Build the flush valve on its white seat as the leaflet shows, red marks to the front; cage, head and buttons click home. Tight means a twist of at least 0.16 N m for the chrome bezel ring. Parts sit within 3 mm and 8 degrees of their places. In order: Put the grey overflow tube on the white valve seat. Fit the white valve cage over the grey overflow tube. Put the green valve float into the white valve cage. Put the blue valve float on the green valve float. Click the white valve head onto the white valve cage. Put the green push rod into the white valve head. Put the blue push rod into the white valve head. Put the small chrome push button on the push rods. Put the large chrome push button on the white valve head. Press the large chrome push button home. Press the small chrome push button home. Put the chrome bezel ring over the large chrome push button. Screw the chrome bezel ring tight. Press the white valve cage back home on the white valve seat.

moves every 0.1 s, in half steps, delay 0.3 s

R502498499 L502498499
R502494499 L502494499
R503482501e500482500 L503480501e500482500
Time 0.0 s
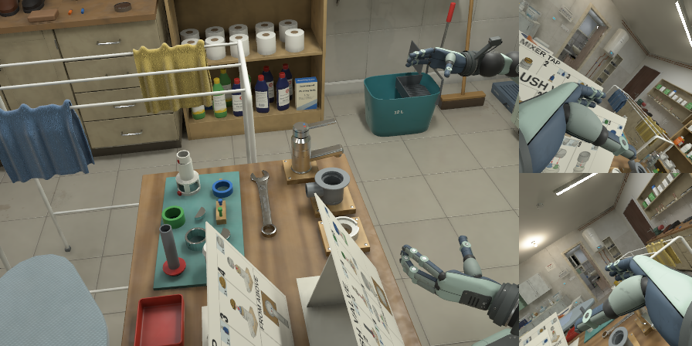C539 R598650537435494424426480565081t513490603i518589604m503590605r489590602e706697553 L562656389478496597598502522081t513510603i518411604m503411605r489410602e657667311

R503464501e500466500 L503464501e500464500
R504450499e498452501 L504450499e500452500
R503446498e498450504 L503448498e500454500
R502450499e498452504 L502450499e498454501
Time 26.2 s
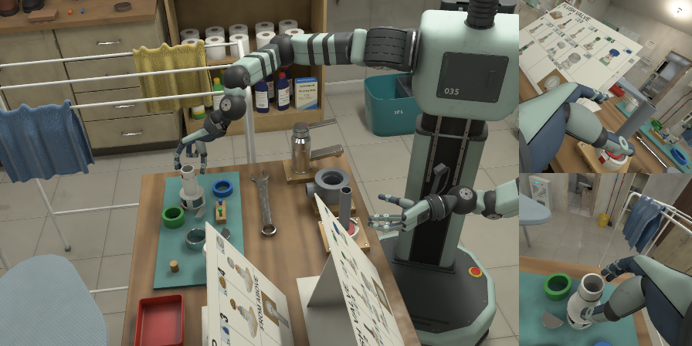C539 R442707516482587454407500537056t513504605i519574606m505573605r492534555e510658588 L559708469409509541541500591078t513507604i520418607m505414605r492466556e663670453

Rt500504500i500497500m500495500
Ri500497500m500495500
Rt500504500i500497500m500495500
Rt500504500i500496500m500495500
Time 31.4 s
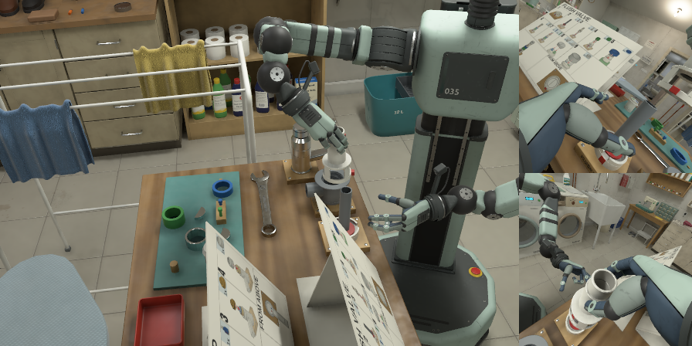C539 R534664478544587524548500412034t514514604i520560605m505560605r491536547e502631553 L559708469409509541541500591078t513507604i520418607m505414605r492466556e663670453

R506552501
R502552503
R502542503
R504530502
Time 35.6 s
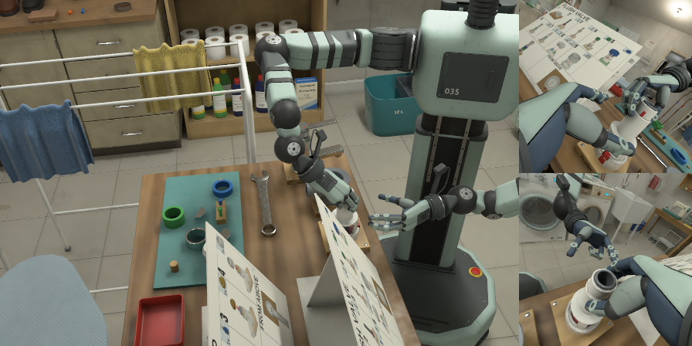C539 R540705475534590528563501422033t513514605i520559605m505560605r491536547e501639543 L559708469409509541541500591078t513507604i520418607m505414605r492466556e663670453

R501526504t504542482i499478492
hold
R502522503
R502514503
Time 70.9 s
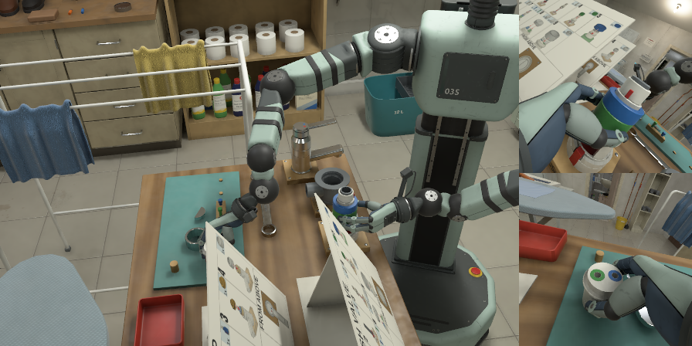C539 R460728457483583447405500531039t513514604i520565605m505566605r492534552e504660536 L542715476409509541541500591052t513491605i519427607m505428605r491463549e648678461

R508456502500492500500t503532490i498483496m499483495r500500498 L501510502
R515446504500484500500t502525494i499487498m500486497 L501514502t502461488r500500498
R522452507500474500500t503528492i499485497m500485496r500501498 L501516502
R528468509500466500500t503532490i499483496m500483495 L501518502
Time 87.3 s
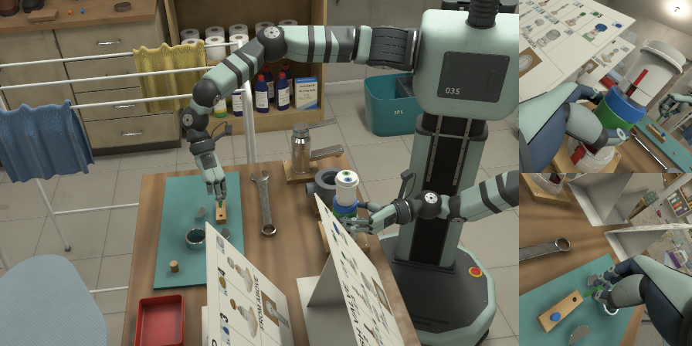C539 R463710495500600499535499407004t512531605i520547606m505547605r492534549e501639557 L542716476409508541541502591052t516492605i520427607m506428605r491463547e648679462

R594454481500482500500i498491497r499501499
R596456480500482500500
R594456481501482497500
R594456481501482497500
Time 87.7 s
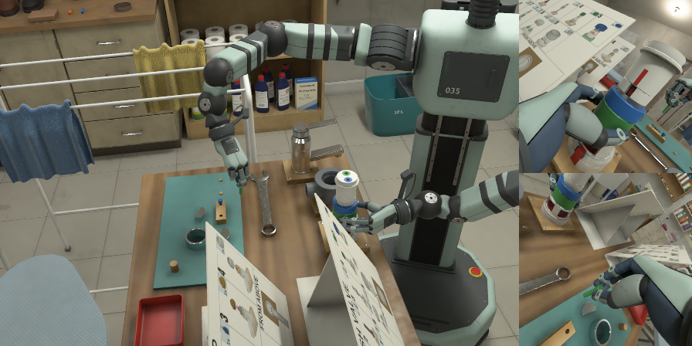C539 R479698492500600500546500411003t512532605i520548606m506547605r492535547e501639564 L542716476409508541541502591052t516492605i520427607m506428605r491463547e648679462

R596456480499482498500
R596456480500480500500
R594456481502480499500
R594454481502482499500
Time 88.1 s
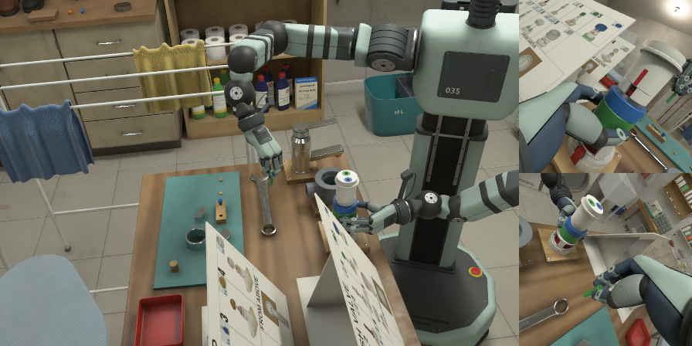C539 R499689487500600500557500418003t512532605i521548606m506547605r491536546e502640566 L542716476409508541541501591052t516492605i520427607m506428605r491463547e648679462

R593456479499482498500
R593456479499482498500
R585464482499484498500
R573474486499486498500
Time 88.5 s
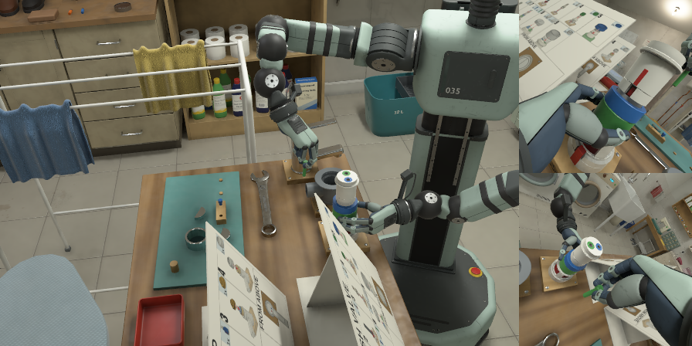C539 R519679483500600501567501426003t512532605i521548606m506547605r491536546e502634563 L542716476409508541541501591052t516492605i520427607m506428605r491463547e648679462

R549492490501490497500
R521510495
R503516501
R498510501t504514496
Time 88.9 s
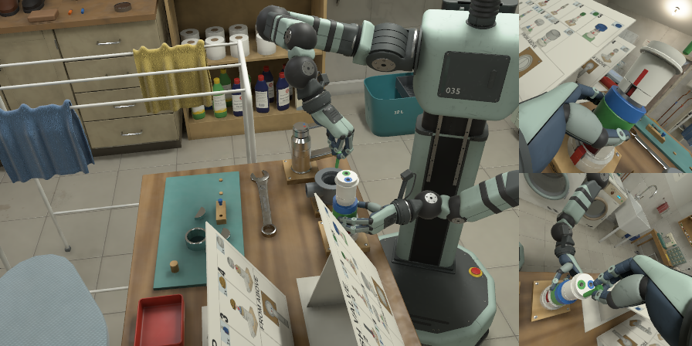C539 R537672480500600500576500435003t512532605i521548606m506547605r491536546e503626558 L542716476409508541541501591052t516492605i520427607m506428605r491463547e648679462

hold
hold
hold
hold
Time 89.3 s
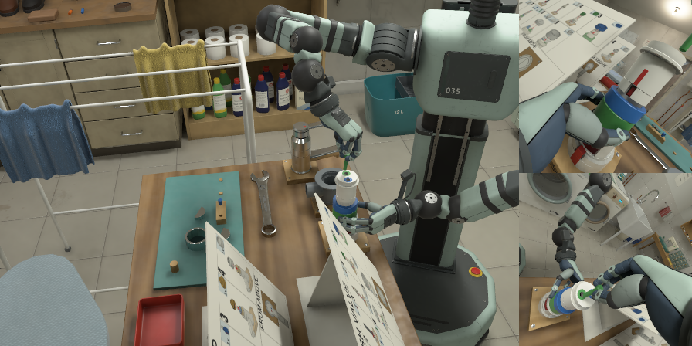C539 R540673479501600500577500436003t512532605i521548606m506547605r491536546e503626557 L542716476409508541541501591052t516492605i520427607m506428605r491463547e648679462

hold
R497502502
hold
hold
hold
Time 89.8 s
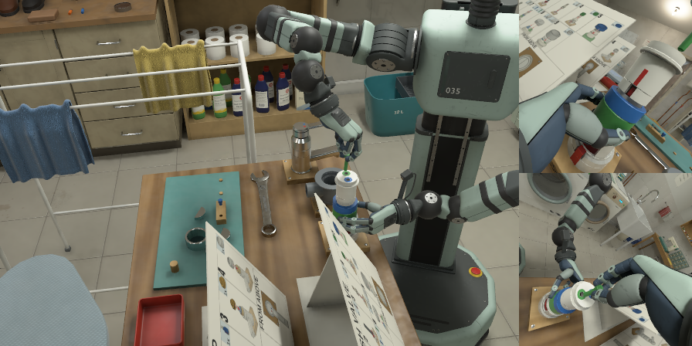C539 R540673479501600500577500436003t513532605i521548606m506547605r491536546e503626557 L542716476409508541541501591052t516492605i520427607m506428605r491463547e648679462

R499502498502500499500
R498506497504500495500
R498508497506500491500
R498506497506500491500
R499504498
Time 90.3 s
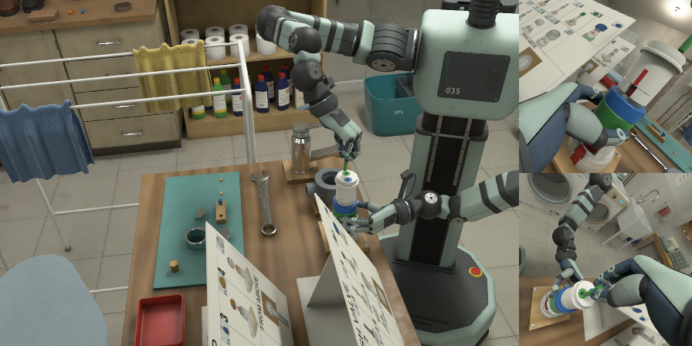C539 R539674479501600501577500436003t513532605i521548606m506547605r491536546e503626557 L542716476409508541541501591052t516492605i520427607m506428605r491463548e648679462

R500502500501500497500
hold
hold
hold
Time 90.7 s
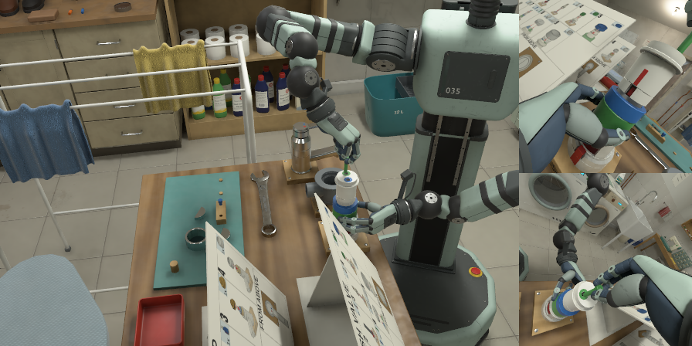C539 R539675479506600504577498436003t513532605i521548606m506547605r491536546e503626556 L542716476409508541541501591052t516492605i520427607m506428605r491463547e648679462

R501498502499500498500
hold
hold
hold
R500502500
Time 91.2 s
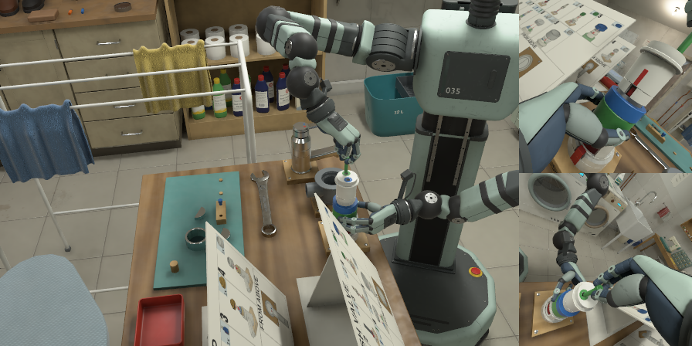C539 R539675479507600504577497436003t513532605i521548606m506547605r491536546e503627556 L542716476409508541541501591052t516492605i520427607m506428605r491463547e648679462

R499504498502500499500
R499508498t503514495m499495498
R499508498
R500508500
R500506500
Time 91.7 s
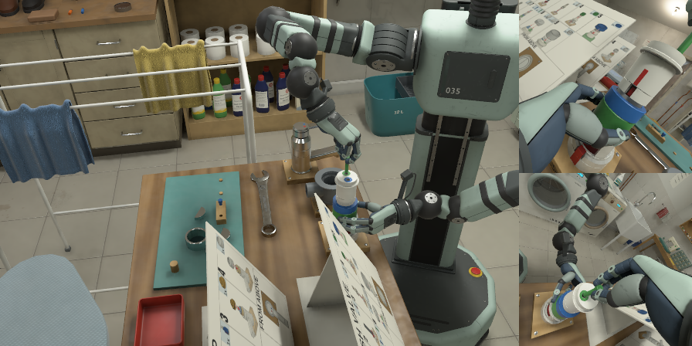C539 R540675479508600504577497436003t513532605i521548606m506547605r491536546e503627556 L542716476409508541541501591052t516492605i520427607m506428605r491463548e648679462

hold
hold
hold
R498508501
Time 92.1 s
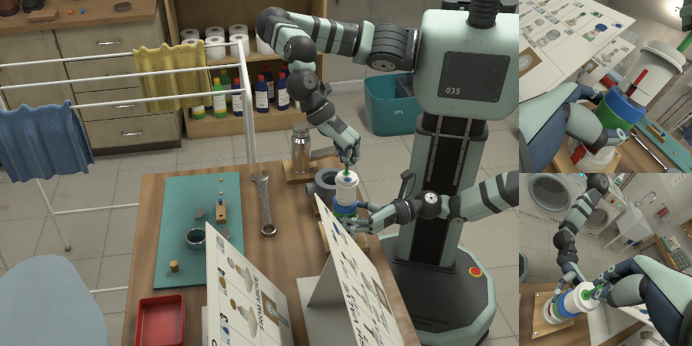C539 R540677479508600504577497436003t513532605i521548606m505547605r491536546e502627556 L542716476409508541541501591052t516492605i520427607m506428605r491463547e648679462

R498516501
R498524501
R500526500
R500524500
R500520500t502510497i498493498m500497499
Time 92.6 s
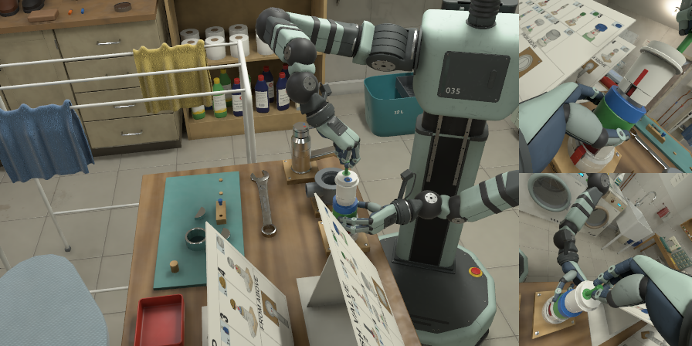C539 R539678479508600504577497436003t513532605i521548606m505547605r491536546e502628556 L542716476409508541541501591052t516492605i520427607m506428605r491463547e648679462

R500512500t501504499i499497499m500499500
Rt500499500i500500499m500501500
Ri500501500
R498502501t500499500
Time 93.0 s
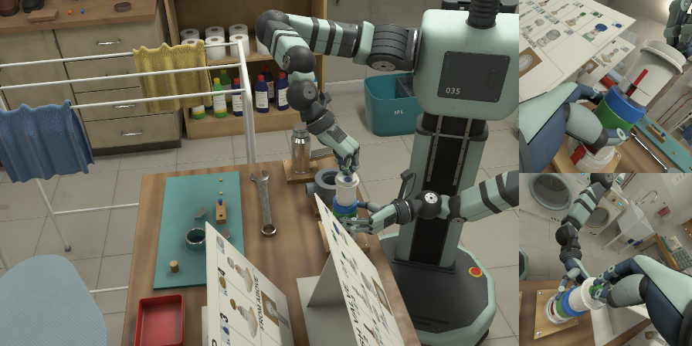C539 R539683479508600504577497436003t513532605i521548607m505547605r491536546e502629556 L542716476409508541541501591052t516492605i520427607m506428605r491463547e648679462

Rt500499500i500501500m500501500
Rt500497500i499502500m500503500
R500500500502500499500t500492500i499506499m500508500r500499503
Rt500488499i499508498m500512499r500498505
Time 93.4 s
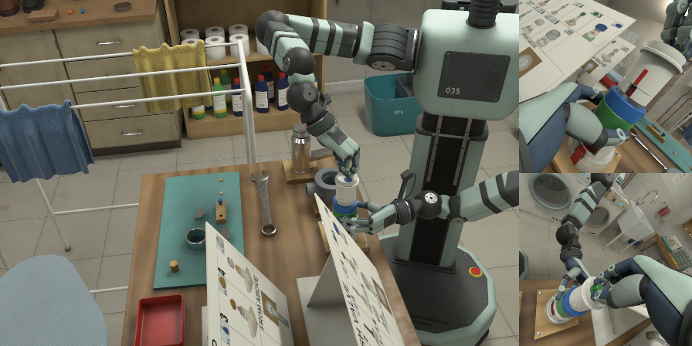C539 R539684479508600504577497436006t512530605i521550607m505548605r491536546e502629556 L542716476409508541541501591052t516492605i520427607m506428605r491463547e648679462

Rt500489499i499505499m500507500r501498505
Rt500497499i500502500m500502500r500499505
R498500501t500501500i500499500m500497500r500500504
Rt500503500
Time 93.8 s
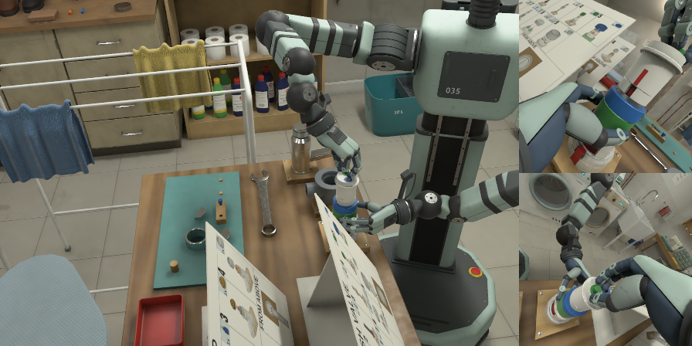C539 R540684479508600505577497436019t512524605i520555606m505556605r491535549e502629555 L542716476409508541541501591052t516492605i520427607m506428605r491463547e648679462

hold
Rr500500501
hold
hold
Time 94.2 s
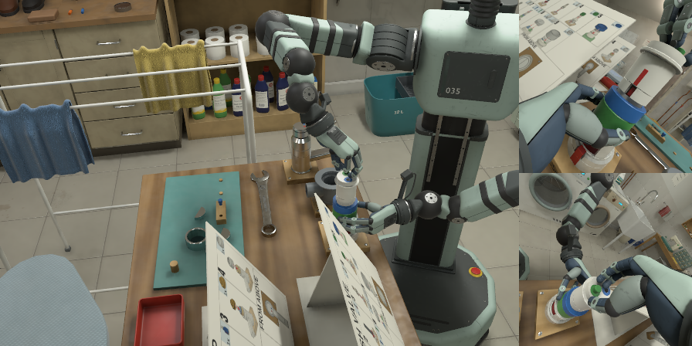C539 R539684479508600505577497436022t513522604i520557605m505556605r491534555e502629556 L542716476409508541541501591052t516492605i520427607m506428605r491463547e648679462

R500490500
R498478501
R486462505498502501500
R469460512498506501500t500498500i500502500m500503500
R442488521498512501500t500497500i500503500m500504500
R420524529499516503500
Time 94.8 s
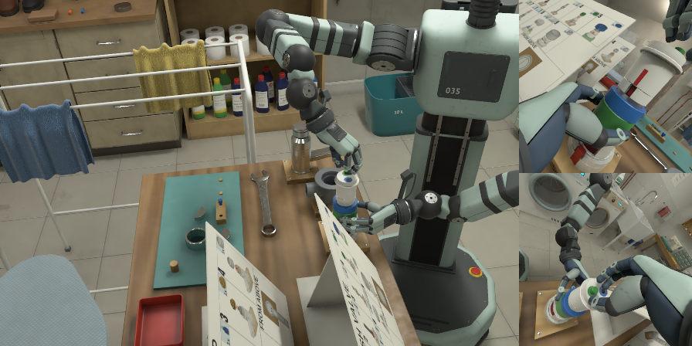C539 R539681479508600505577497436021t513522604i520556605m505556605r491534555e502629556 L542716476409508541541501591052t516492605i520427607m506428605r491463547e648679462

R408546532499518503500
R409550534499518503500
R409550534499520503500
R410550531501520504500
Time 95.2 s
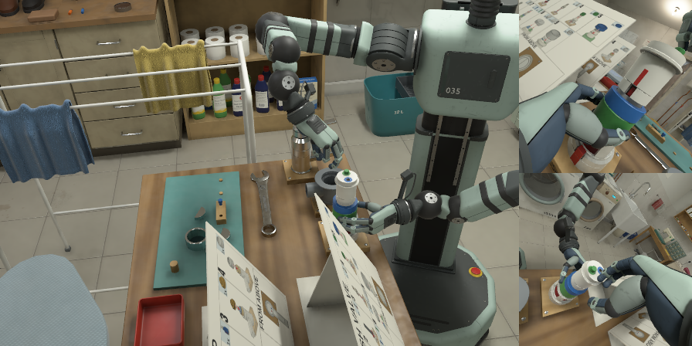C539 R526680483507600503571497429027t512520604i520559605m505560605r491534555e502632562 L542716476409508541541501591052t516492605i520427607m506428605r491463547e648679462

R408550532501518504500
R409550534499518503500
R409550534499518503500
R411550533501518504500
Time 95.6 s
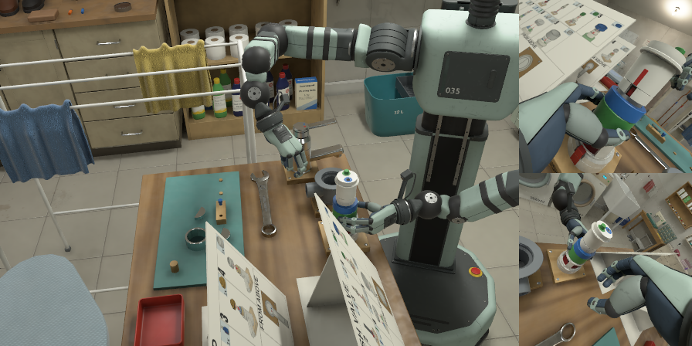C539 R507691490506600501560498420028t512519604i520559605m505560605r491534555e502642568 L542716476409508541541501591052t516492605i520427607m506428605r491463548e648679462

R410550531501520504500
R410550531501520504500
R410548531501518504500
R411548530501518504500
